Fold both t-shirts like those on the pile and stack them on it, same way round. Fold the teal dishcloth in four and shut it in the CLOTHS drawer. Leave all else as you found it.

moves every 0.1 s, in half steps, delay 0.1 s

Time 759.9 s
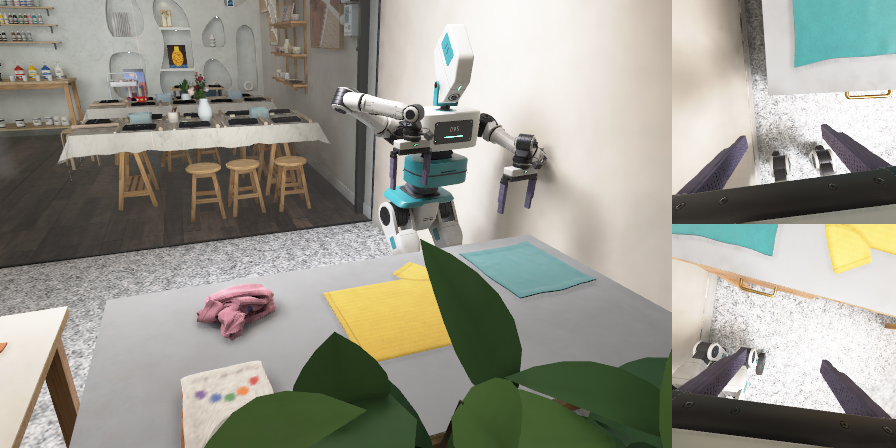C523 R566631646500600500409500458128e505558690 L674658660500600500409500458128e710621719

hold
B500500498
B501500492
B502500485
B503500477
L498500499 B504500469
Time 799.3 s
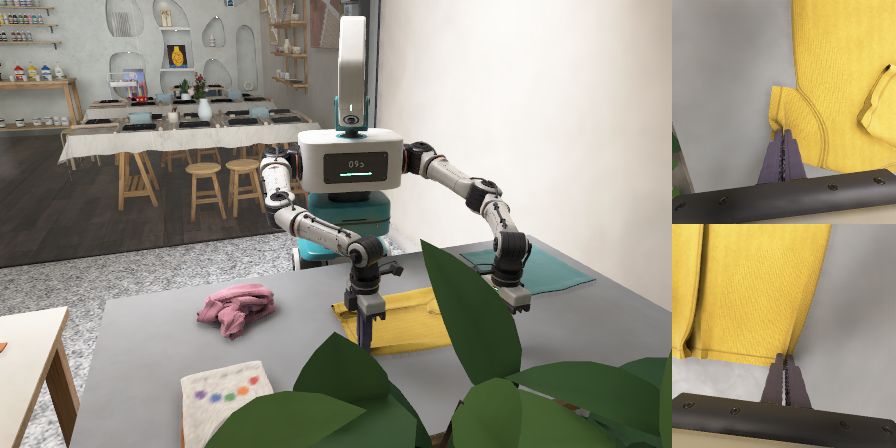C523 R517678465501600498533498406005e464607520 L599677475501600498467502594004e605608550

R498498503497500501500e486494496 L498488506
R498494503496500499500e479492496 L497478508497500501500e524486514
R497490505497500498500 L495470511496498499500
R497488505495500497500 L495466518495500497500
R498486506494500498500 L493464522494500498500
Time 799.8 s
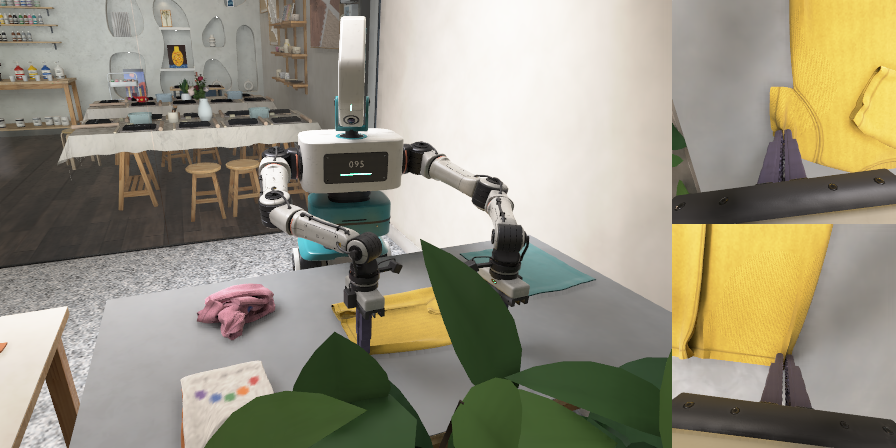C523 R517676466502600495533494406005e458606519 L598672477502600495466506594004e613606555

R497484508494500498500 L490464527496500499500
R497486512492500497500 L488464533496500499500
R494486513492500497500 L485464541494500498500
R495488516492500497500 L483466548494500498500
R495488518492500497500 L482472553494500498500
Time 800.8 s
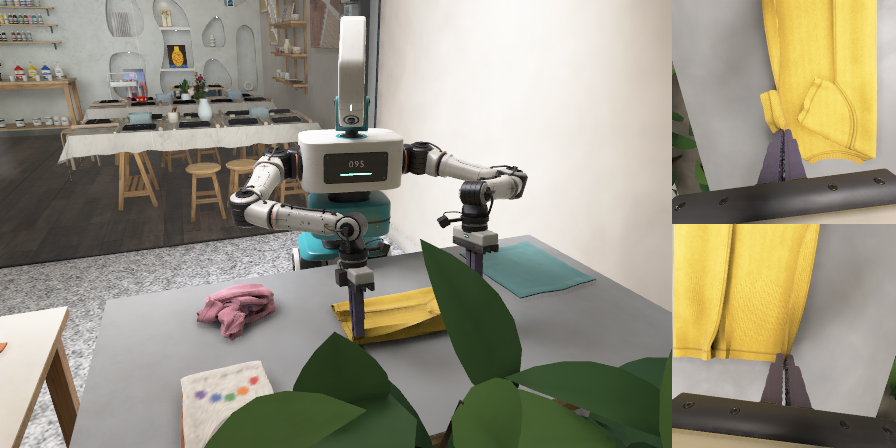C523 R514670474507598480533479408005e441606519 L590657501507598480467521592004e632603572

R493504517492500497500 L481518554494500498500
R493508517492500497500 L483524548494500498500
R495510516492500497500 L484526542494500498500
R497510512494500498500e483498503 L486530536494500498500
R498510511494500498500 L490532529
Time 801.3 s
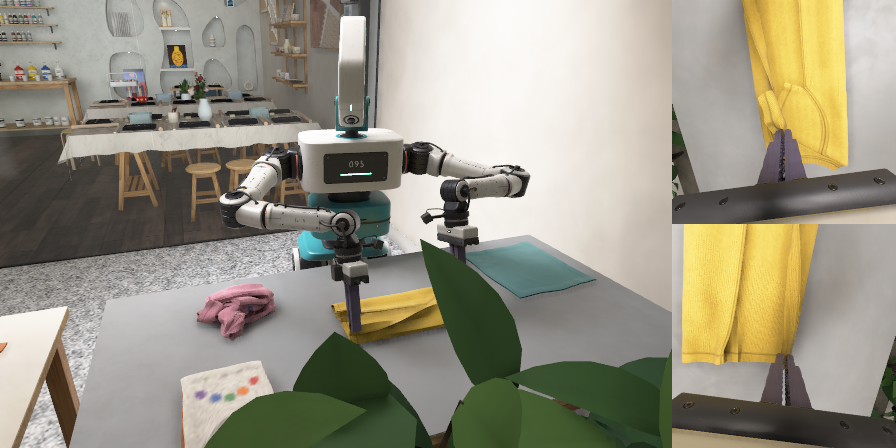C523 R512671479510595472532470410005e434607521 L585662516509596474468528590004e636605580

R497510508494500498500 L492532523497500498500
R497512505495500497500 L493528517494502498500
R498510503495500497500 L496528514
R499508504496500499500 L496524509497500498500
R501506503496500499500 L498520506497500498500
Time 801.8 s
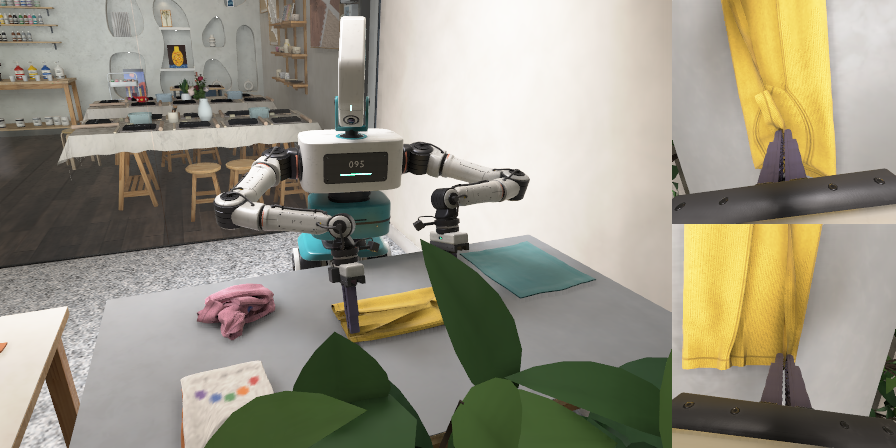C523 R512674481512593466531464412005e431608522 L583671522511595469469532589004e638610584

R500504500 L498510503
hold
L500500500
hold
hold
hold
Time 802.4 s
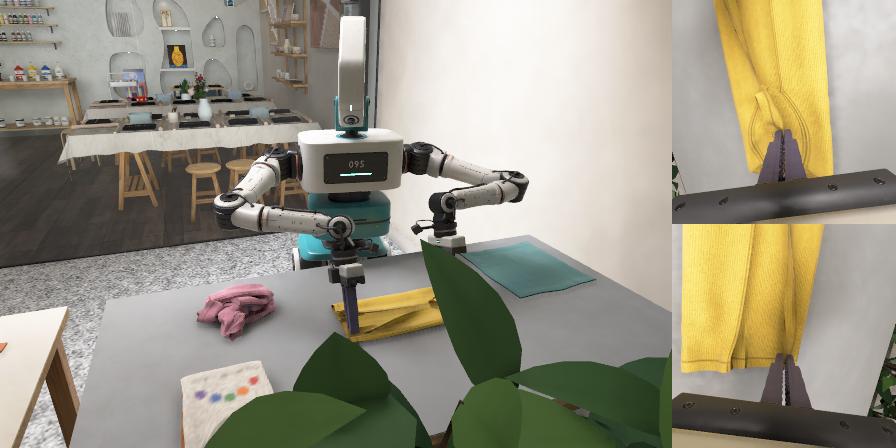C523 R512675481512593465531462413005e430609522 L582673523511594468469534589004e638610585

R500500500500500500513 L500500500500500500516
hold
hold
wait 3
R499500502 L499500502
R497500508504500501500 L496500514502498501500
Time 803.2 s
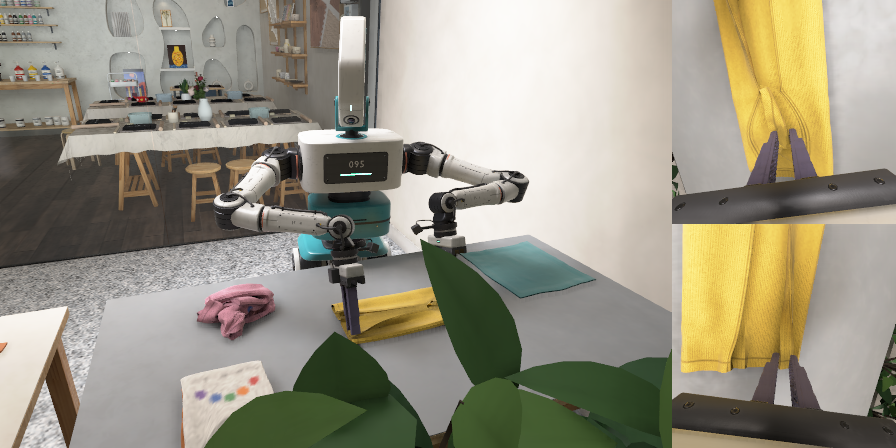C523 R512675481512593465531462413018e430609522 L582673523511594468469534589020e638610585

R495500516508500503500 L492500526506498502503
R494498520508500503500 L492500531508500503500
R494498520508500503500 L490498529509500504505
R491498521509500504500 L490496527509500504500
R492496523509500504503 L490494522509502504500
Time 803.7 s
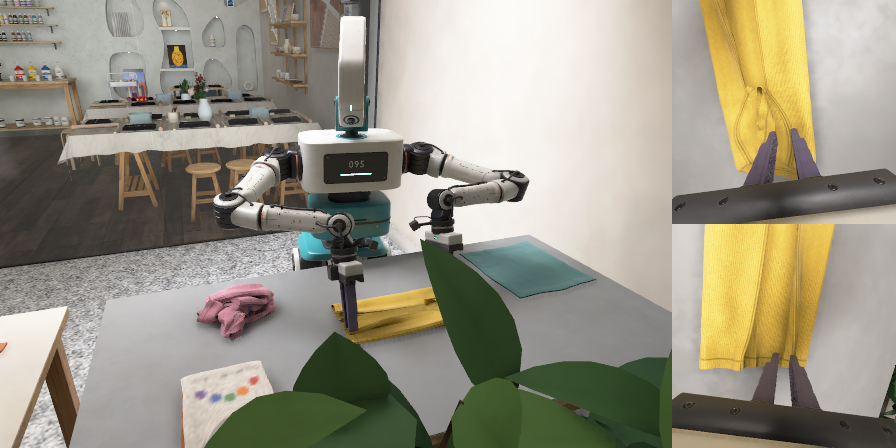C523 R510675486510595471532469410018e430608522 L580673530509596474467527591025e638610586

R492494523508502503500 L493494517511502502500
R489492524509506501505 L494490513509506501504
R487484527506514499500 L489480505507514500500
R486472529502522494503 L486470500508522498500
R485460531500524493500 L481460497508524498500
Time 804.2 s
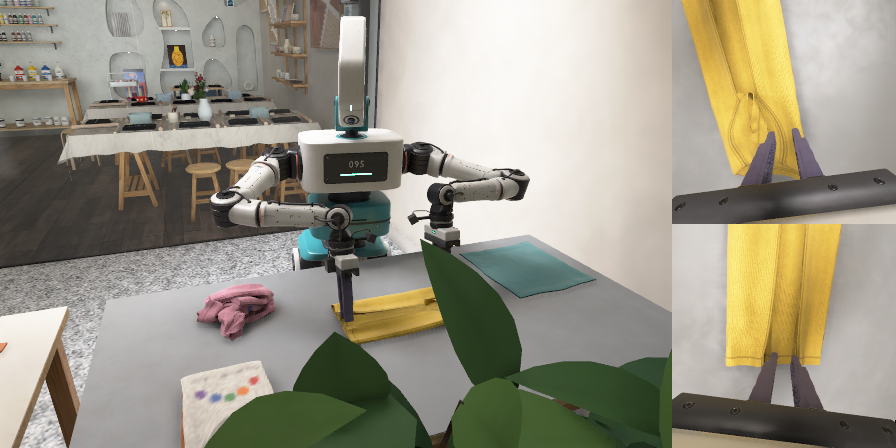C523 R507670494509597476522475406026e427607523 L577668533506598482477519596029e637608583

R485456531500526493503 L474454492507526497503e488476468
R486460529500526493500 L471458490507528497500e479474460
R487468523502526494500 L469468489507526497500
R491484518502528494500 L468482486505526496500
R494494513503528492500 L468494484502528497500
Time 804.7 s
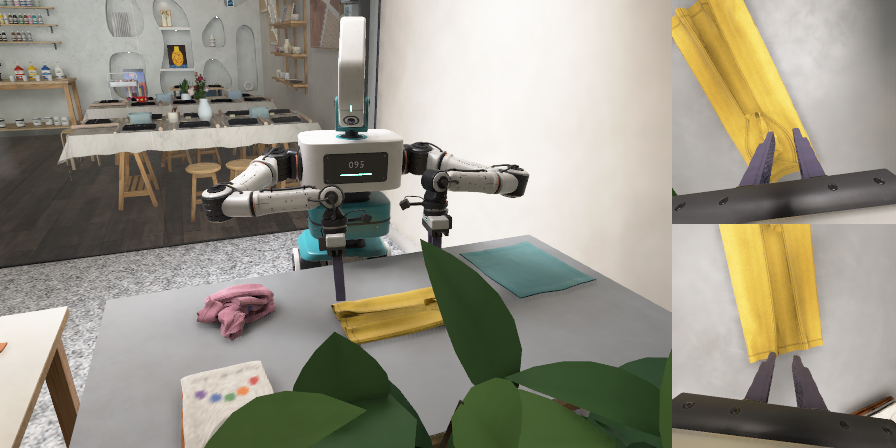C523 R503661501509596473495474404029e422604524 L569658530505599487503513599032e632603573

R495500511503528492500 L467500481501530496500
R496500509503528492503 L467502478499530494503
R496502509503528492500e493502503 L464502474499530494500
R498502511503528492504e492498502 L461500472499530494500
R498502511504528491500e493502503 L460500469501530496500
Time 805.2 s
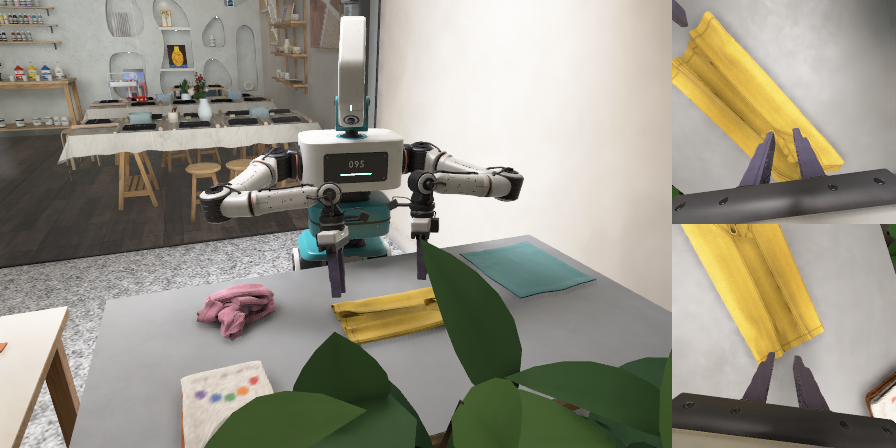C523 R502661504510596473467478408033e421605524 L559658524506599486532512594032e623602563

R497502508504528491500 L460502466501528496500
R497502508503528492500 L458502463499528494500
R499502509503528492500 L456504461499528494500
R500502507501528491500 L457504460501528496500
R500504507501526491503 L456504457499528497500
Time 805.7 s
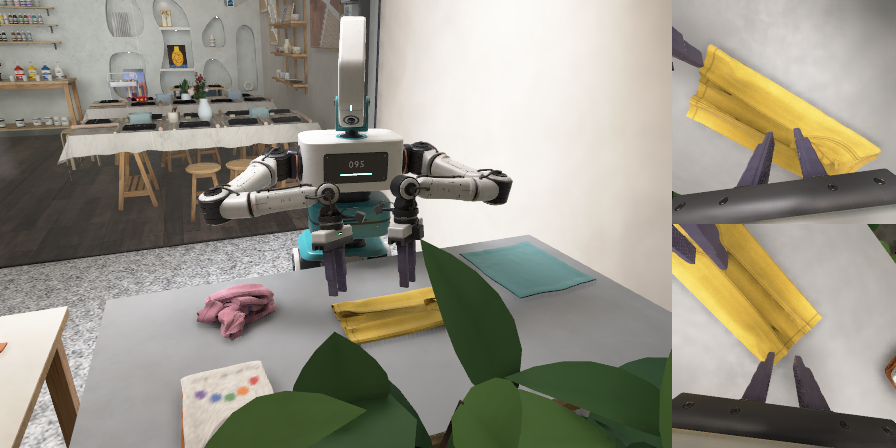C523 R502661506510596473441484421033e420607525 L547659513507599485557508581035e611602553

R500504507503526492500 L455504456498528496500
R500504507503526492500 L453506455499528494503
R501504506502524494500 L453508452499526494500
R502504504502524494500 L455508451498526496500
R502506504503524492500 L455506451499526497500
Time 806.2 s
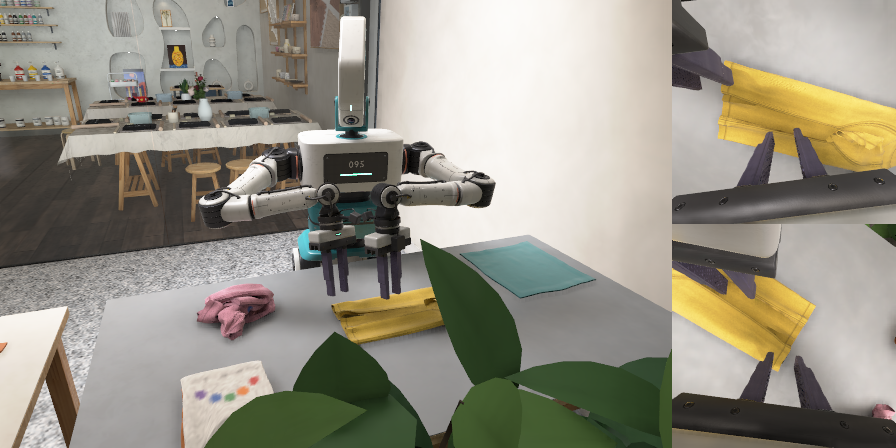C523 R502662507510595472424489436036e420609525 L535661502508598483575505565035e599601547

R501506506503524492500 L453508452499524497500
R501506503502522494500 L453510452498522496500
R503508502502522494500 L455510451498522496500
R503508502502522494500 L457510453499522497500
R503506502502520494503 L457510453498520499500
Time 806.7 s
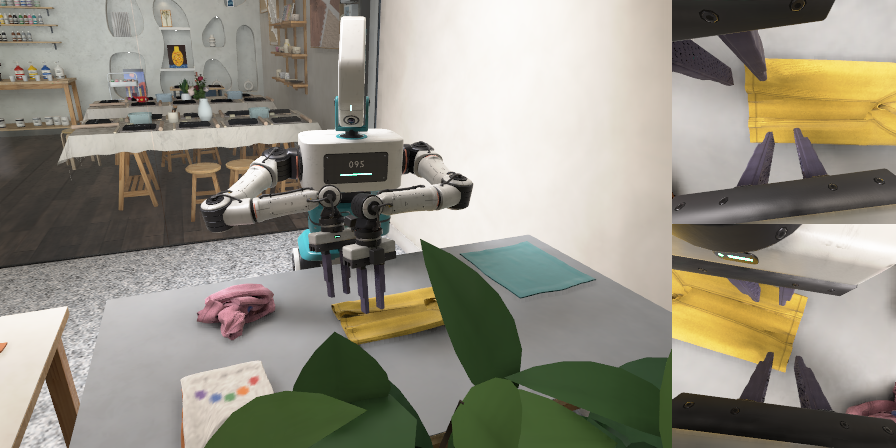C523 R502665509510595471410496456036e421613526 L522664487508598482589501545038e578601541

R503506502502518494500 L459512454497520498500
R503508502501516496500 L464512460499518497500
L479506477498510499500
R500502500501502498500
L500500500
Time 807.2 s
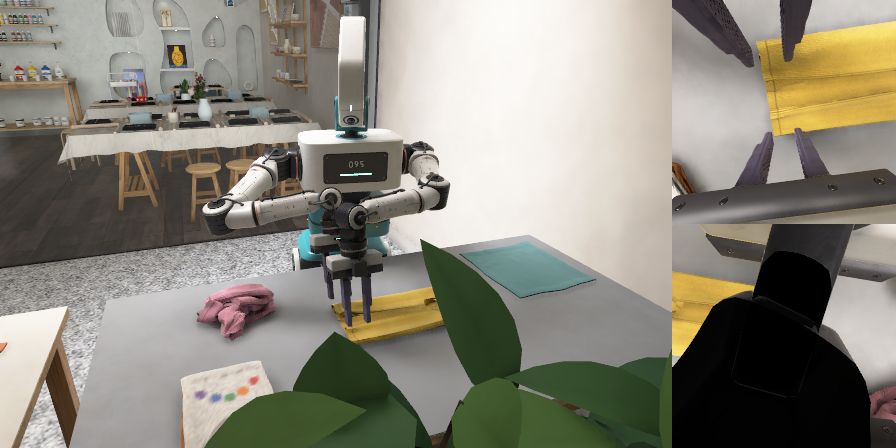C523 R503666509510595471406500467039e422614526 L514666479507598481594500533038e567601541

hold
hold
hold
R500506500 L500506500
R502514501502500501500 L500514500
R502524501503500502500 L500524500502500501500
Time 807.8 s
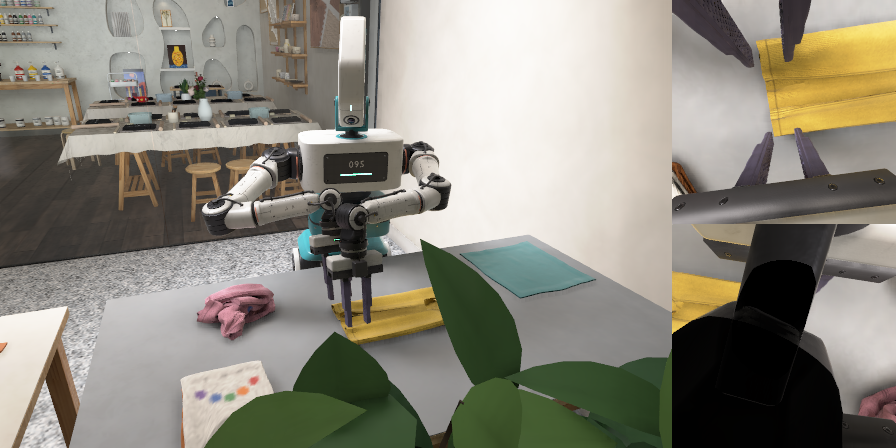C523 R503667509510595471406500467039e422615526 L514667479507598480594500533038e567601541

R503532499506500502500 L500532500
R503536499506500502500 L501536503503500499500
R503534499506500502500 L501536503e496510502
R502526501 L500528500
R500516500502500501497 L500518500
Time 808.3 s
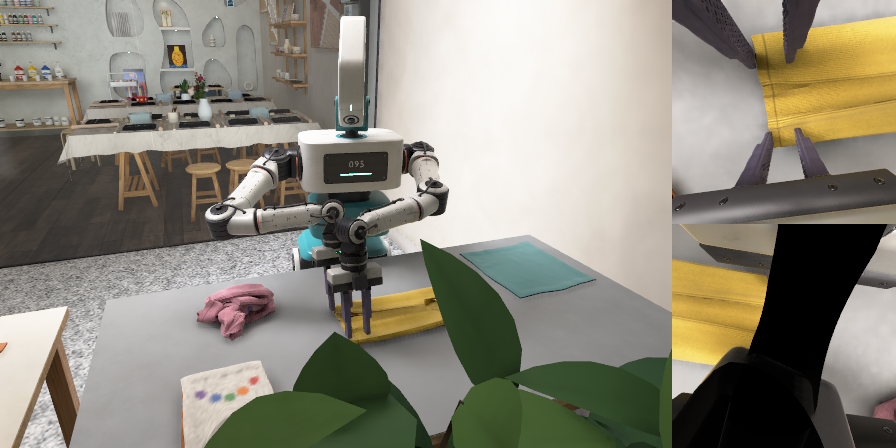C523 R504676509509597477406500467039e423618527 L514676479507598482594499533038e566605541

R500508500502500501500
hold
R500504500500500500496 L500506500502500501500
hold
R498504499500500500503
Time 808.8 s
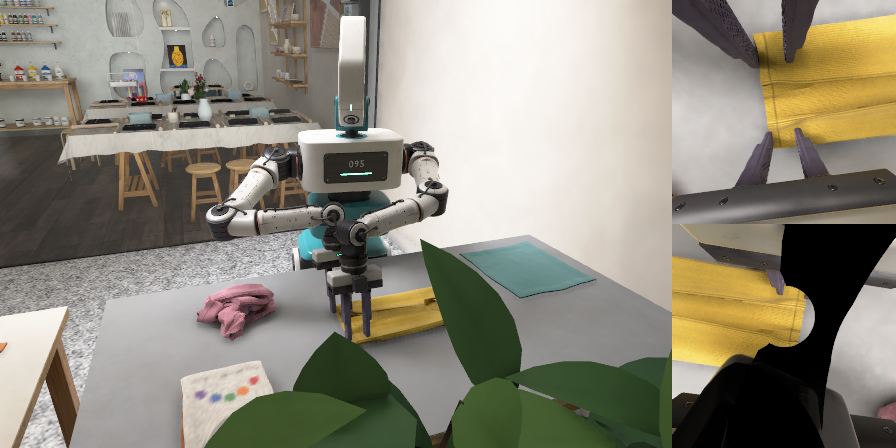C523 R504677509509597477406500466035e423619527 L514676479506598482594500533038e566606541

hold
hold
R502502501502500501494 L504506501500500500494
R503502502502500501490 L506506502500500500490
R506504502499500502490 L506506502500500500490
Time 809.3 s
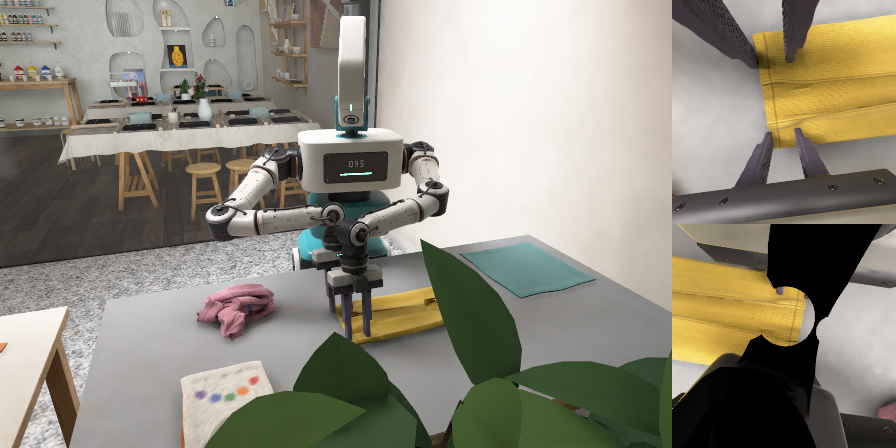C523 R504677509509597478406501466038e423619527 L514676479506598482594500533038e566606541

R506504502499500502490 L508506503501500498490
R503502502500500500490 L508506503
R503504502500500500490 L508506503501500498490
R504504501502500501494 L509506504500498500490
R506502502502500501491 L511506502500498500491
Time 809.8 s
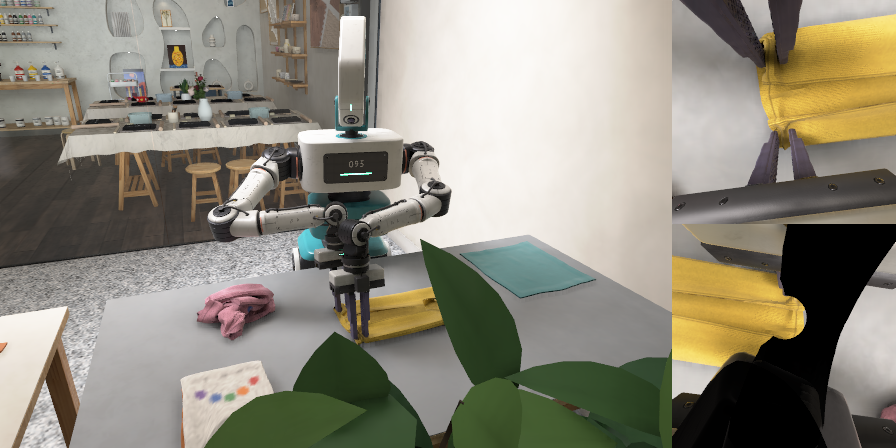C523 R506677510509597477406500466013e425619526 L516676480506598481594500533018e568606541

R504504501 L509506501
R503504502500500500495 L508506503503500499491
R505504503500500500495 L508506503
R506504502 L509506501501500498500
L506506502501500498495
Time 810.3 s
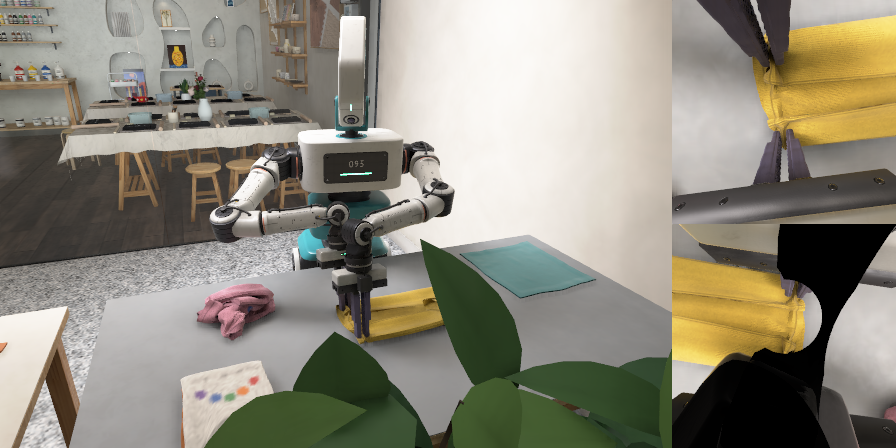C523 R507677510509597477406500466006e426620526 L517676480506598482594501534010e570606541

L506506502501500498495
hold
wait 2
R503492502 L507496500500500500500
R505480503501500498500e503486495 L511484502
R509472504502500497500e504482493 L512472503501500503500
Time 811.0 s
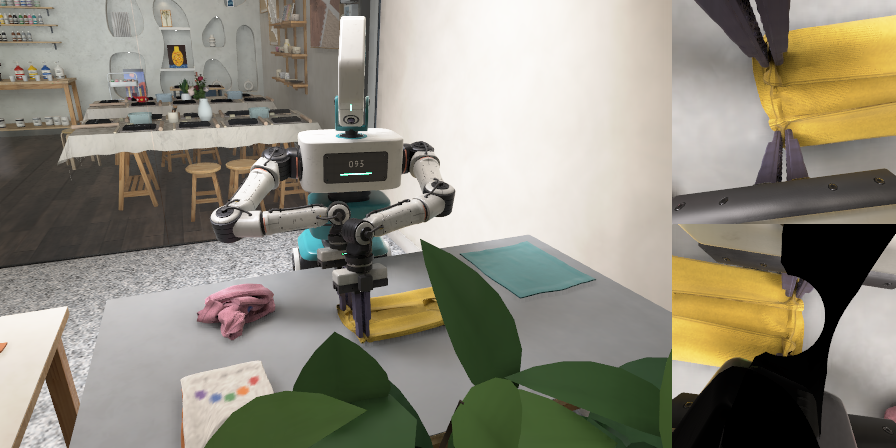C523 R508675510509597477406500466006e427618525 L518676481506598482594500533007e572605541

R512466503502500497500 L511466505499500504500
R516462505502500497500 L516462505
R520458506502500497500 L520458506499500504500
R525456509501500496500 L525456509
R531454511502500494500 L533456512499500504500
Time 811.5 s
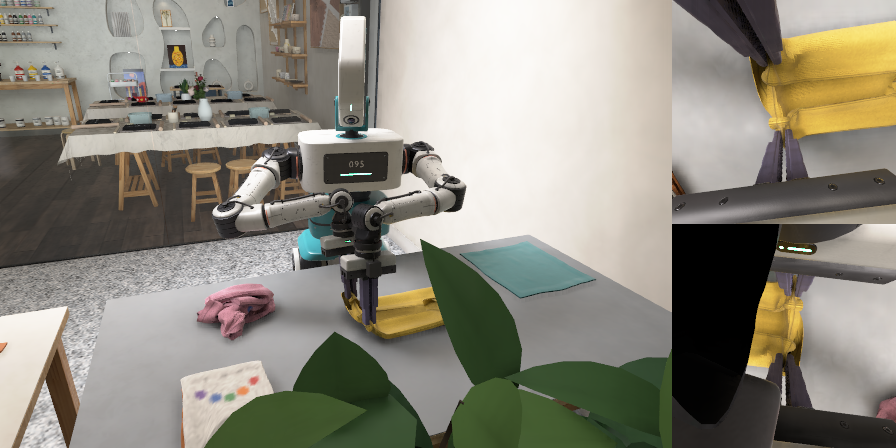C523 R512665512512597479406504466006e431614523 L523665482502598481594504533006e581601542

R539454514503500495500 L537452513499500504500
R545454515503500495500 L543452514501500506500
R552454520503500495500 L551454517501500506500e561478516
R556454520502500494500 L558456521499500504500
R565458521503500492500 L564460523499500504500
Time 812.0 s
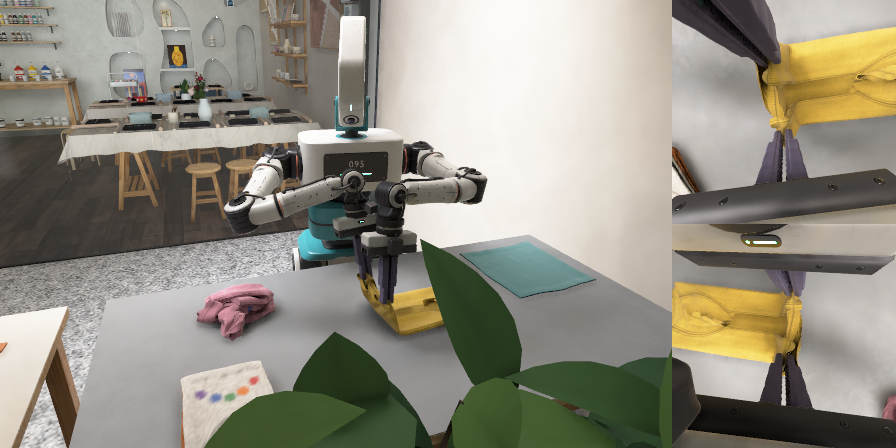C523 R523653516516597481406509467006e440610520 L533653486498598480594508533006e594597544

R570464525504500493500 L570464525501500506500
R575472528503500492500 L576472526500500507500
R578476527503500492500e564484501 L578478527500500507500
R582484528503500492500e566484505 L580486528501500506500
R582494528503500492500 L581492529501500506500
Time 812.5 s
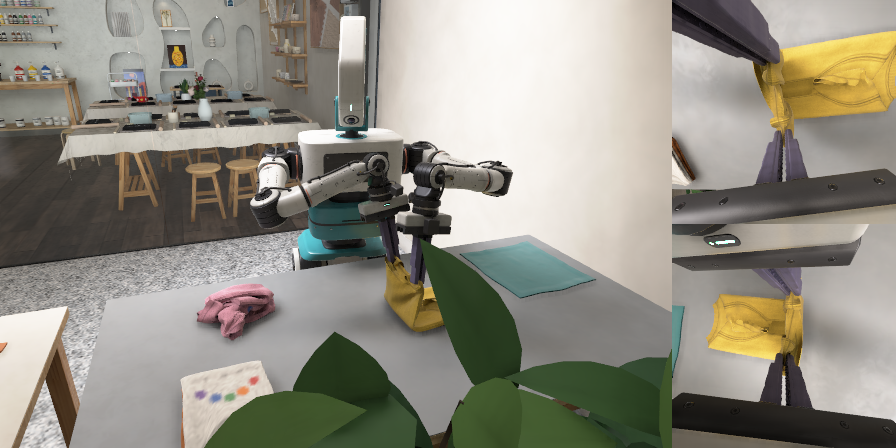C523 R543644523522596484407516467006e458605519 L553644493492597479593515533006e614595555

R581502529503498492500 L581502529499500504500
R580508528503500492500 L580510528499500504490
R576518526503500492500 L576518526500500507500
R572524526503500492500 L572524526500500507500e546508561
R566530524504500491500 L566530524499500504500
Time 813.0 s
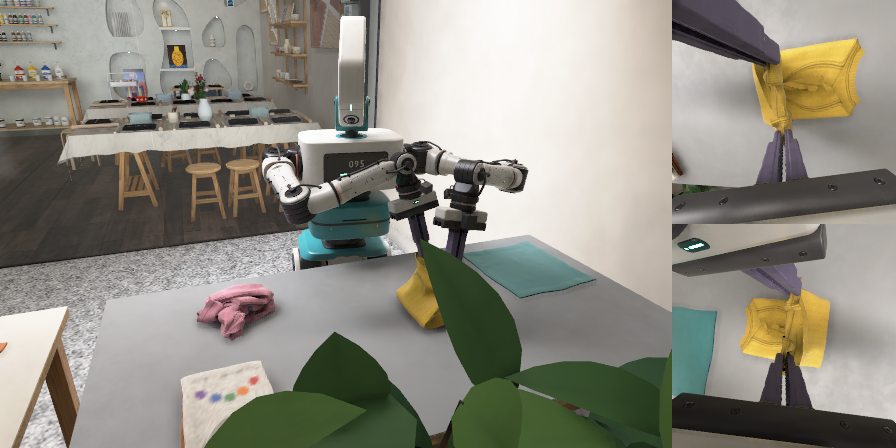C523 R567646531528595488408523468006e480606524 L578646502486597478592521533005e634599575

R558534521501500491500 L561534521499500504500
R553538518501500491500 L553538518498500506500
R547540516503498492500 L547540516498500506500
R539542514502498494500 L539542514499500504500
R533542512502500494500e514516512 L534542510499500504500
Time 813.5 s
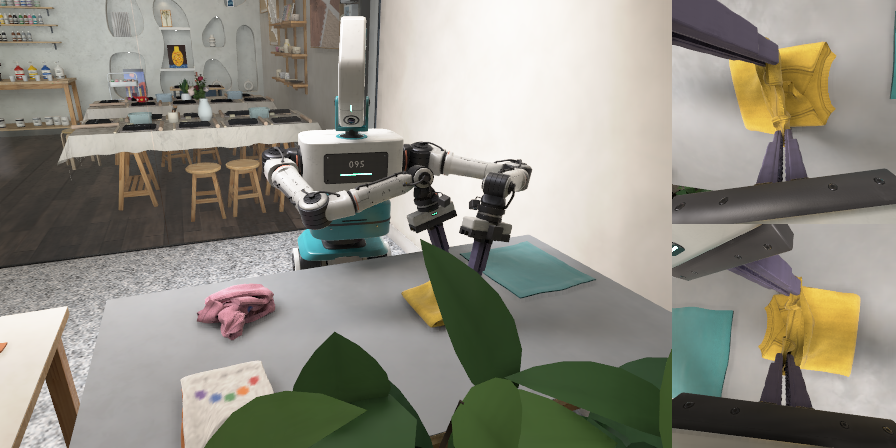C523 R581655536534593490410529468006e487611528 L592655507481595477591526532005e640602587

R527540510503500495500 L528540509
R522538507502500494500 L522540507501500503500
R517536504502500494500 L517538507499500504500
R514532504 L513532506
R509528504502500497500 L509528504499500502500
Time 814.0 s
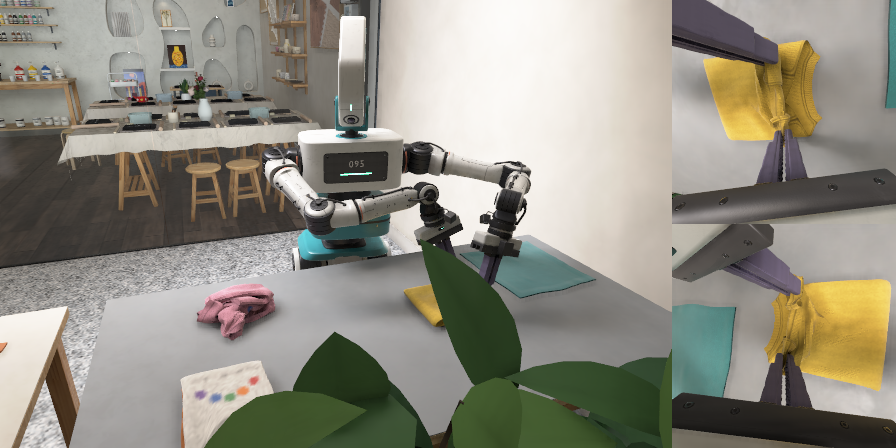C523 R588666539538592491411534468006e489616531 L599666509477595477590529532005e642605594

R507524504 L508524503499500502500
R503514502 L503514502
R502502501499500497500 L500504500
hold
hold
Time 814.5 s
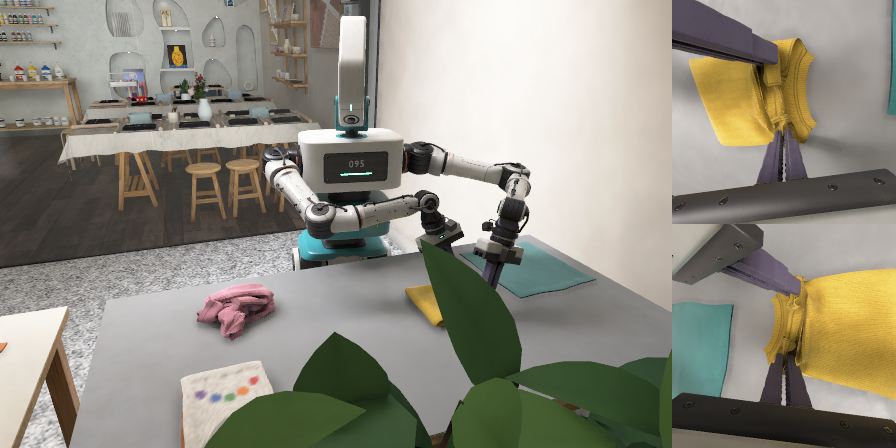C523 R590671540540591492412536469006e489619532 L600671510476594476590531532005e643607596

R500500500502500501514 L500500500500500500515
hold
R500500500500500500500
hold
hold
